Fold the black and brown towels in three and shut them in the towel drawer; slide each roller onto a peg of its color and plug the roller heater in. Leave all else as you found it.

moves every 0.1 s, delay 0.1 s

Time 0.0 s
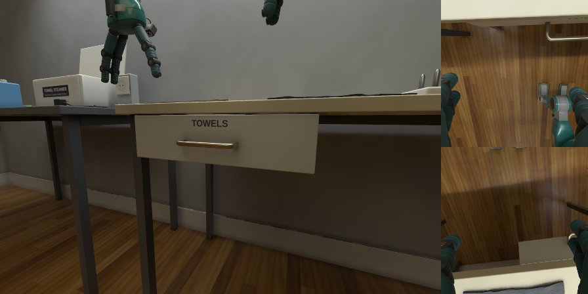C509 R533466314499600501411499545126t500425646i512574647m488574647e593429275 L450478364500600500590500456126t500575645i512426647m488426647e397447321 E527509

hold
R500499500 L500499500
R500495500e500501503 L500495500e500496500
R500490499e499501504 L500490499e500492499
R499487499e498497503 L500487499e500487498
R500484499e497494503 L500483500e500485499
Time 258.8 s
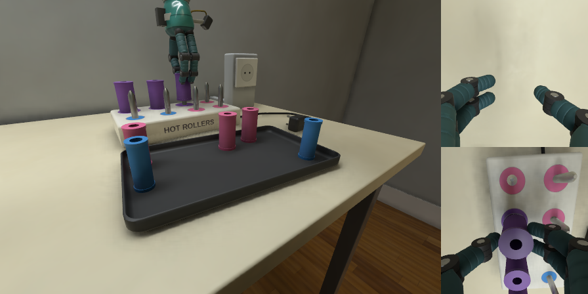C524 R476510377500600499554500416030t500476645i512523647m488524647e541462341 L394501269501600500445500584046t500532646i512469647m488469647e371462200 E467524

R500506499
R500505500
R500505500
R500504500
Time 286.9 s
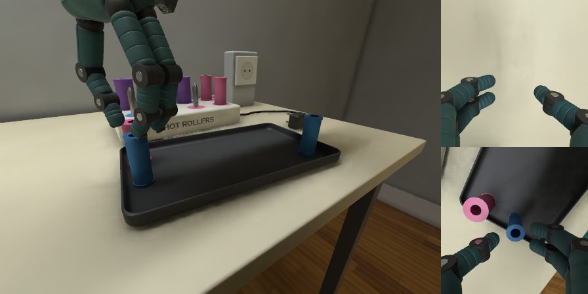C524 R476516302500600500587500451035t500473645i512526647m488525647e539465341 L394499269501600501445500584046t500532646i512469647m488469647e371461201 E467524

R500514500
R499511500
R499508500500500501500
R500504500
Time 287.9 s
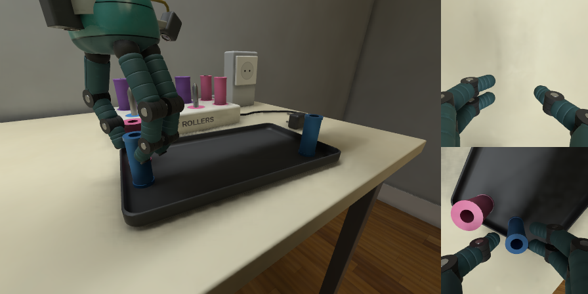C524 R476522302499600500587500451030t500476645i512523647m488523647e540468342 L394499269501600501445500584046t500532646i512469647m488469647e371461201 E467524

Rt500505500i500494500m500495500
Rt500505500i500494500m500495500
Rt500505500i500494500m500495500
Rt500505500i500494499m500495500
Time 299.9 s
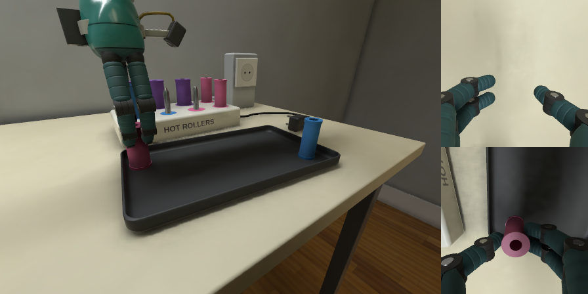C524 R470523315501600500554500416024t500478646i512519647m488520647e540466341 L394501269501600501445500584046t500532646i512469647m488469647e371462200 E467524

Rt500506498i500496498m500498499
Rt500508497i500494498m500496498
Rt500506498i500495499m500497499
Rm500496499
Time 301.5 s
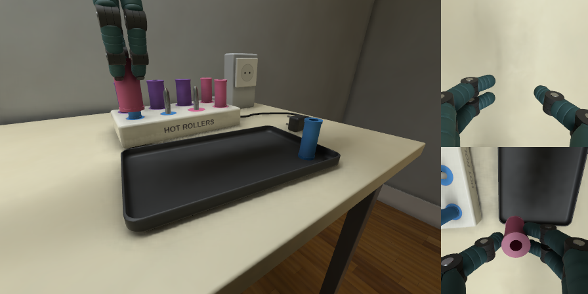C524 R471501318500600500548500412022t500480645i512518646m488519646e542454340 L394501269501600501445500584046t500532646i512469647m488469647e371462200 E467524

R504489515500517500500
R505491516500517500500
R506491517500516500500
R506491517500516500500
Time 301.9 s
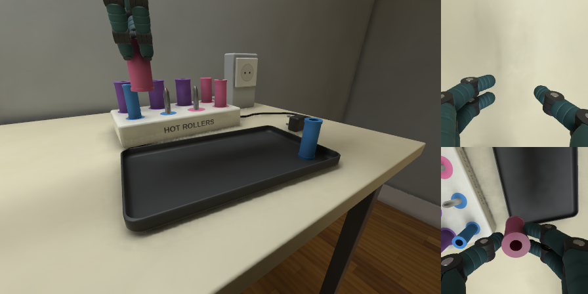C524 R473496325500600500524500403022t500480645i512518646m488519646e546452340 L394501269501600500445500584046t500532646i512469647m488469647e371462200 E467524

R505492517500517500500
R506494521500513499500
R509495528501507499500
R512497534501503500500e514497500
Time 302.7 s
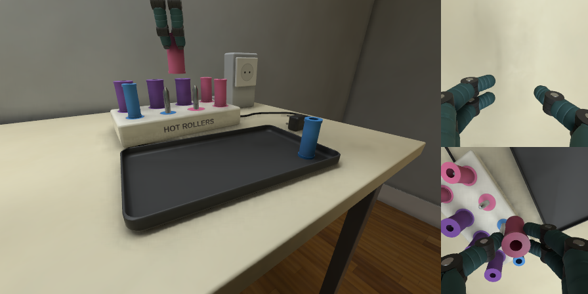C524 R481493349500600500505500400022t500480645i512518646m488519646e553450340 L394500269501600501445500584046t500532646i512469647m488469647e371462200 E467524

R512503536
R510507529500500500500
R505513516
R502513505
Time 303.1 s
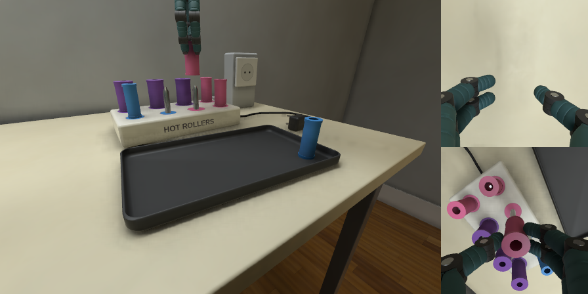C524 R485496363500600500505500400022t500480645i512518646m488519646e555453341 L394501269501600501445500584046t500532646i512469647m488469647e371462200 E467524

hold
hold
hold
R500501500
R500502499
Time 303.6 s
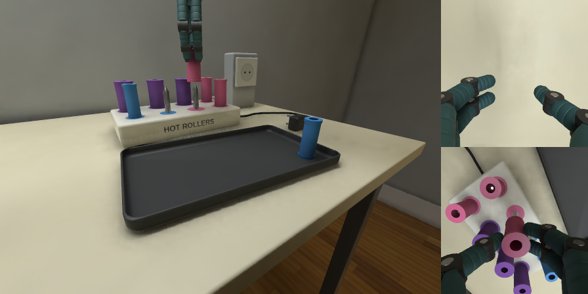C524 R486497363500600500505500400022t500480645i512518646m488519646e556454341 L394501269501600500445500584046t500532646i512469647m488469647e371462200 E467524

R500503499
R501504499
R501505499
R500505500
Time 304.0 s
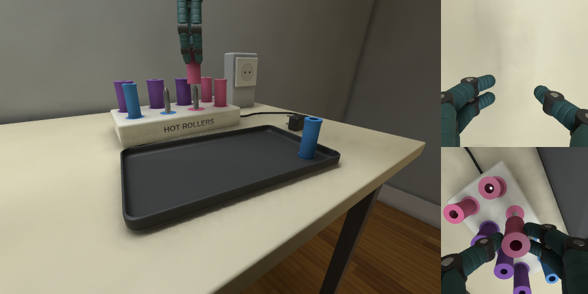C524 R486499362500600500505500400022t500480645i512518646m488519646e556454341 L394501269501600500445500584046t500532646i512469647m488469647e371462200 E467524

R500506500
R500506500e500498500
R500505500
R500504500
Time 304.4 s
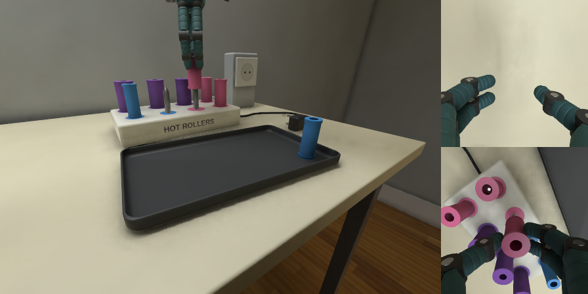C524 R486501362500600500505500400022t500480645i512518646m488519646e557454341 L394501269501600500445500584046t500532646i512469647m488469647e371462200 E467524

R500506500
R500506500
R500505499
R500505500
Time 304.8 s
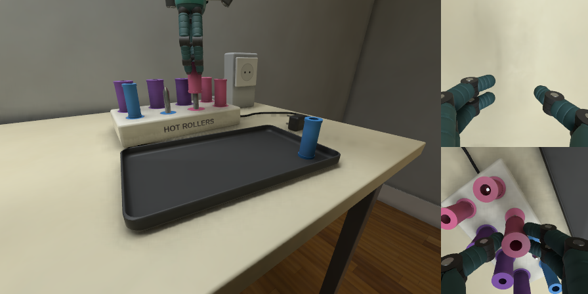C524 R486503362500600500505500400022t500480645i512518646m488519646e557455341 L394500269501600500445500584046t500532646i512469647m488469647e371462200 E467524

R500505500
R500506500
R500506500
R500506500
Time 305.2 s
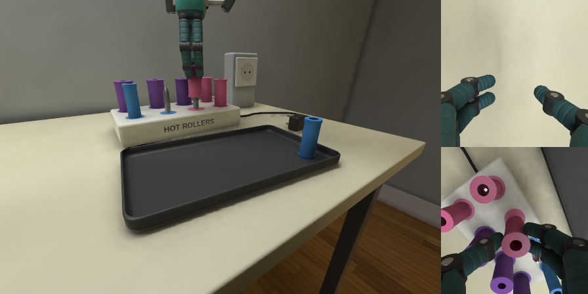C524 R486506362500600500505500400022t500480645i512518646m488519646e557457341 L394500269501600501445500584046t500532646i512469647m488469647e371462200 E467524

R500505500
R500505500
R500505500
R500505500
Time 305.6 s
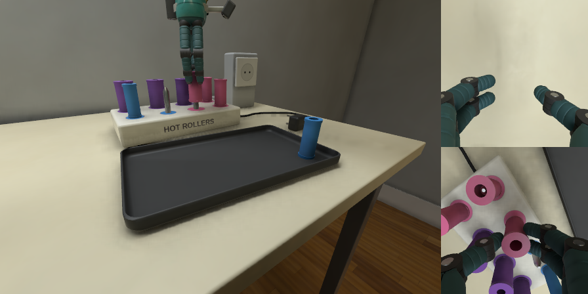C524 R486509362500600500505500400022t500480645i512518646m488519646e557458341 L394500269501600501445500584046t500532646i512469647m488469647e371462200 E467524

R500505500
R500506500
R500506500
R500505500
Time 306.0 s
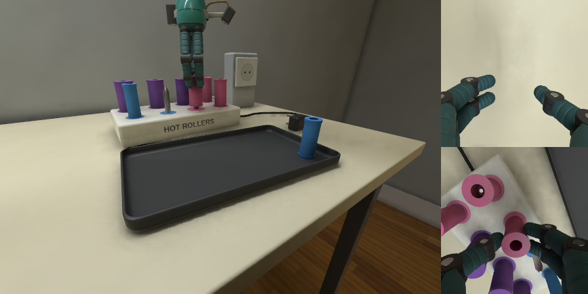C524 R486511362500600500505500400022t500480645i512518646m488519646e558459341 L394500269501600500445500584046t500532646i512469647m488469647e371462200 E467524

R500504499
R500504499
hold
hold
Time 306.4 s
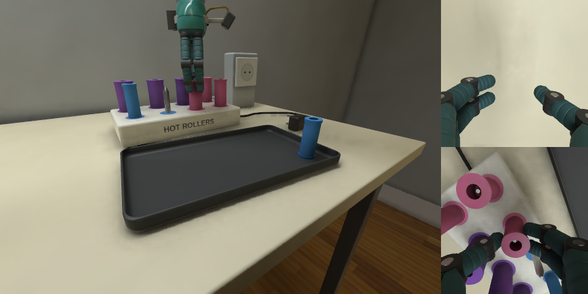C524 R486513362500600500505500400023t500479646i512518646m488519646e558459341 L394501269501600500445500584046t500532646i512469647m488469647e371462200 E467524

Rt500506498i500496499m500496499
Rt500502500i500499500m500499500
Rt500499500i500501500m500501500
Rt500498500i500502500m500502500
Rt500497500i500504500m500504500
Rt500496500i500505500m500505500
Rt500495500i500506500
Rt500497500m500503500
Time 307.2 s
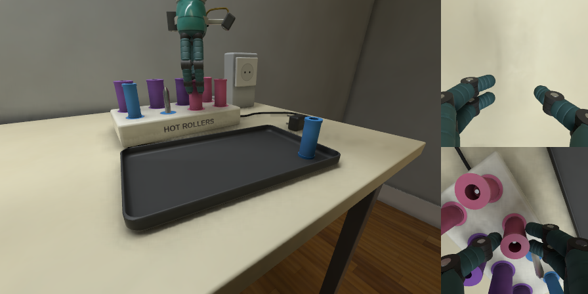C524 R486513362500600500505500400031t500475646i512522646m488524646e558460341 L394501269501600500445500584046t500532646i512469647m488469647e371462200 E467524

R500500501i500503500
hold
R500499500
R500491500
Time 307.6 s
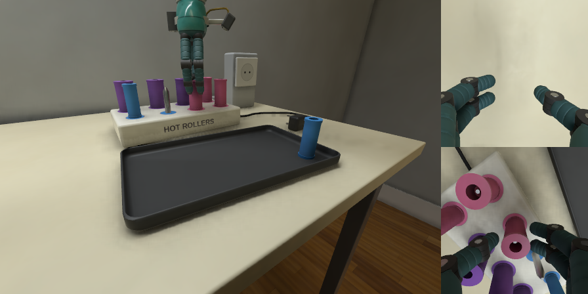C524 R486513362500600500505500400036t500473646i512526647m488526646e558460341 L394500269501600501445500584046t500532646i512469647m488469647e371462200 E467524

R501482499m500501501
R505473496500499500500
R511471491500498499500
R520481483500496499500
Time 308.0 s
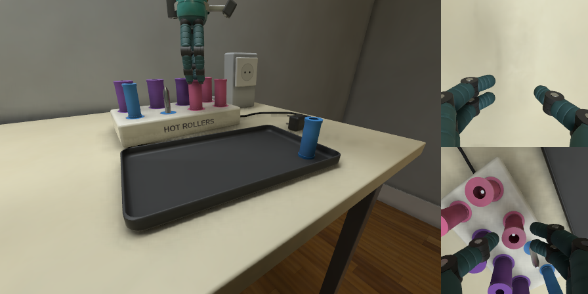C524 R487504361500600500506500400037t500473646i512526647m488527647e560455341 L394500269501600501445500584046t500532646i512469647m488469647e371462200 E467524

R528493477500494500500e532490494
R532500475499493500500
R532501474499493500500
R532502474499493500500
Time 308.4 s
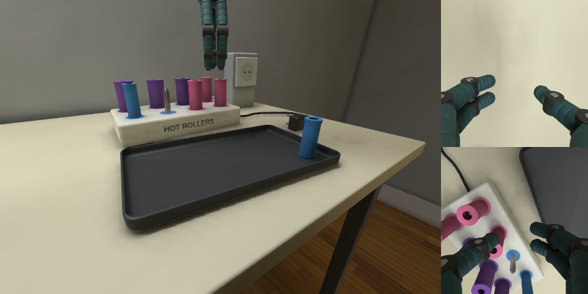C524 R499501351500600500515500401037t500473646i512526647m488527647e574452337 L394500269501600501445500584046t500532646i512469647m488469647e371462200 E467524

R532501474500494500500
R532501474499494500500
R532501474499493499500m500499500
R532501474499493499500
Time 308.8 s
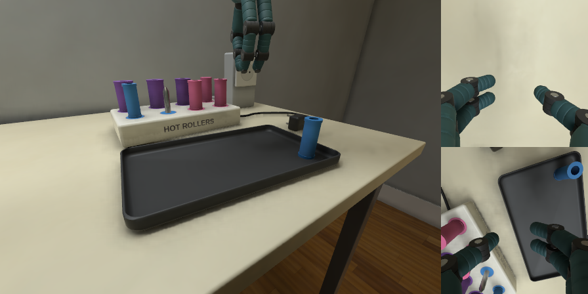C524 R514502340500600500524500403037t500473646i512526647m488527647e589450330 L394500269501600501445500584046t500532646i512469647m488469647e371462200 E467524

R532501474499493500500
R532502474499494500500
R530504475499494500500
R525514480500495500500
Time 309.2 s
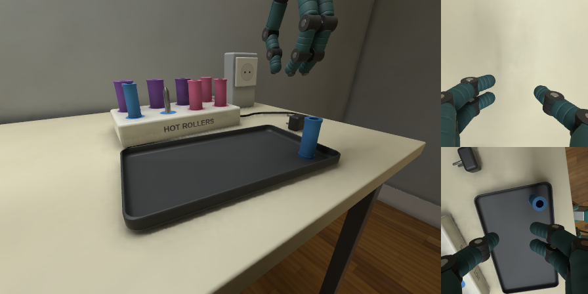C524 R528503328500600500534500406036t500473646i512526647m488526647e603445318 L394500269501600501445500584046t500532646i512469647m488469647e371462200 E467524

R518524485500496500500
R509526492
R503521498
R500512500
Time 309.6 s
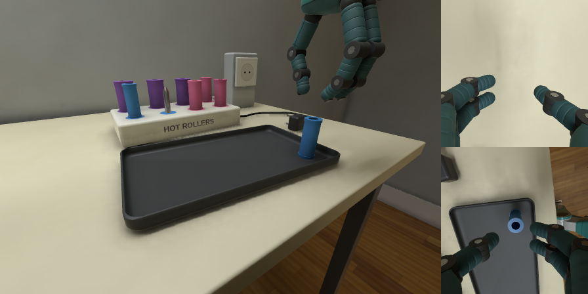C524 R534511323500600500539500408036t500473646i512526647m488526647e608444314 L394500269501600501445500584046t500532646i512469647m488469647e371462200 E467524

hold
hold
hold
R500504501
R500509501
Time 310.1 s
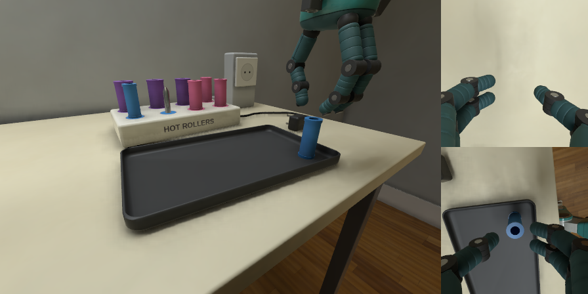C524 R534514323500600500539500408036t500473646i512526647m488526647e607445314 L394500269501600501445500584046t500532646i512469647m488469647e371462200 E467524

R500515501
R500517500
R500515500
R500511500
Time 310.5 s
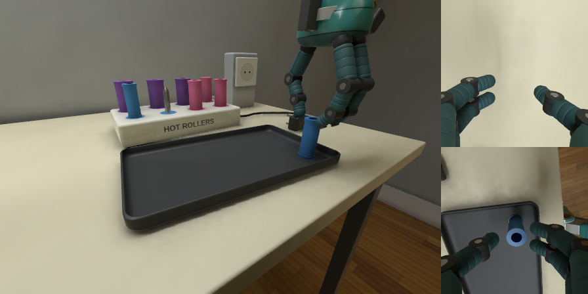C524 R534520323500600500538500408036t500473646i512526647m488526647e607446316 L394500269501600500445500584046t500532646i512469647m488469647e371462200 E467524

R500506500
hold
hold
hold
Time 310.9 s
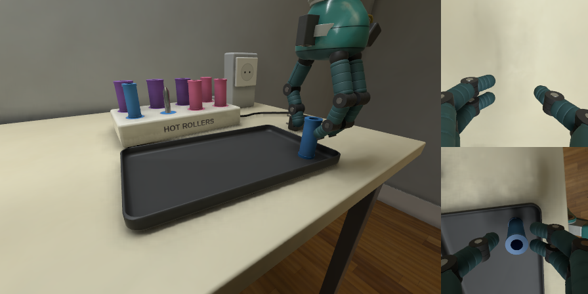C524 R534523323500600500538500408036t500473646i512526647m488526647e606447316 L394500269501600501445500584046t500532646i512469647m488469647e371462200 E467524

Rt500506500i500495500m500494500
hold
Rt500506500i500495500m500494500
Rt500506500i500495500m500494500
Rt500506500i500495500m500494500
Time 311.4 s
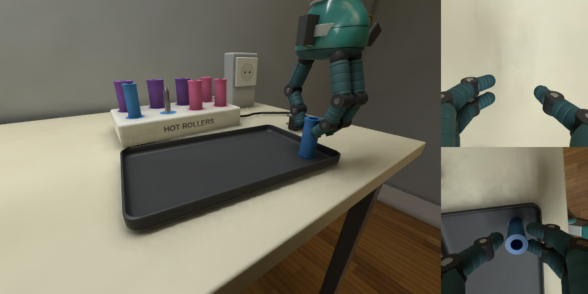C524 R534523323500600500538500408023t500480646i512521647m488519647e606447316 L394500269501600500445500584046t500532646i512469647m488469647e371462200 E467524

Rt500506500i500495500m500494500
Rt500500499i500495500m500499499
Rt500500499i500495500
Rt500505498i500498499m500495498
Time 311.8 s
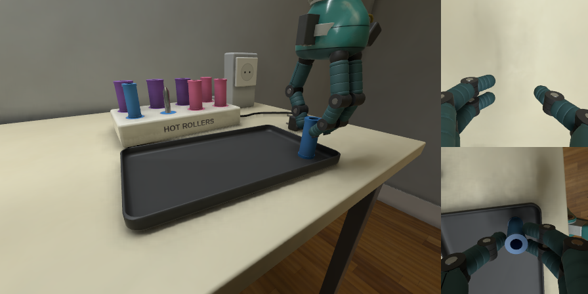C524 R534522323500600500538500408019t500481646i512516647m488518647e606447316 L394500269501600500445500584046t500532646i512469647m488469647e371462200 E467524

Rt500510497i500498498m500493498
Rt500509498i500499499
Ri500497499
Rt500506498i500496499
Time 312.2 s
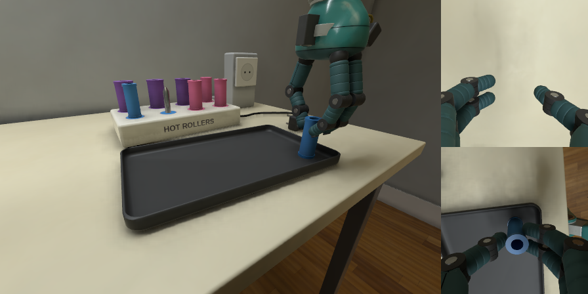C524 R534523323500600500538500408017t500483646i512517646m488517647e606447316 L394500269501600500445500584046t500532646i512469647m488469647e371462200 E467524

hold
hold
R500492500
R500482500
R500472501
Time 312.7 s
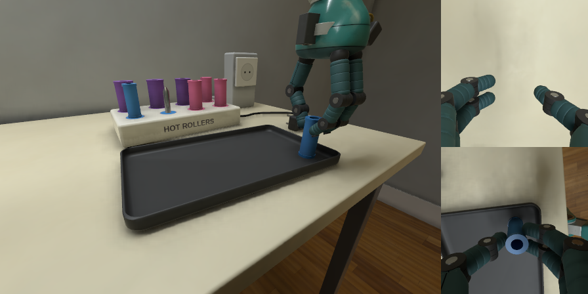C524 R534520323500600500538500408017t500483646i512517646m488517647e607446315 L394500269501600500445500584046t500532646i512469647m488469647e371462200 E467524

R499465501499500500500
R497462502
R493464504t500507497m500493498
R482475509t500508497i500495498m500492498
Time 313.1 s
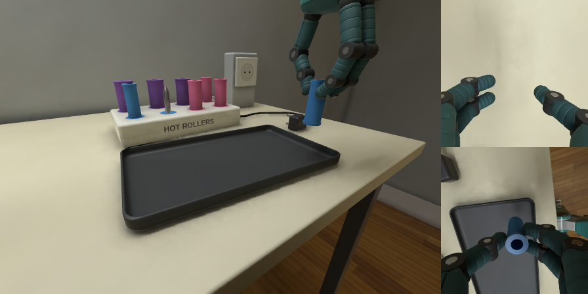C524 R533505324500600500538500408017t500483646i512517646m488517647e607444314 L394500269501600501445500584046t500532646i512469647m488469647e371462200 E467524

R471485514e472507529
R466491517i500494498e466507531
R465492517t500506498i500496499m500493498e464506528
R466493516
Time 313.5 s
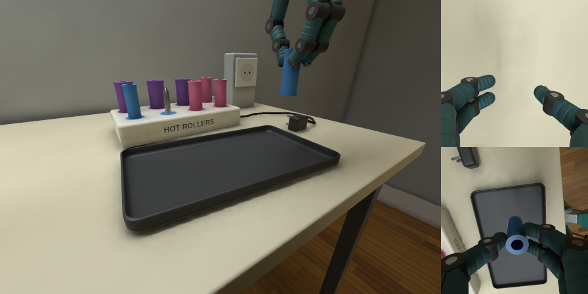C524 R521499330500600499539499408017t500483645i512517646m488517647e593447327 L394501269501600500445500584046t500532646i512469647m488469647e371462200 E467524

R465492517
R465493517501500500500
R466493517
R466494517
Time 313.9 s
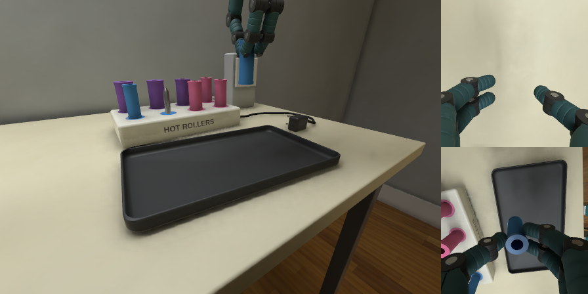C524 R506495337501600499539499408017t500483646i512517646m488517647e577450335 L394501269501600500445500584046t500532646i512469647m488469647e371462200 E467524

R465494517
R465497517
R465499517
R465500517e463501505
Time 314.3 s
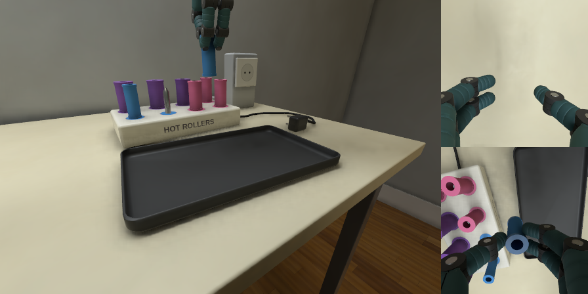C524 R490493345501600499539499408017t500483646i512517646m488517647e561452340 L394501269501600500445500584046t500532646i512469647m488469647e371462200 E467524

R465500517t500507498e466498502
R465502517i500495498m500492497
R467505515t500508497i500494498
R479511510
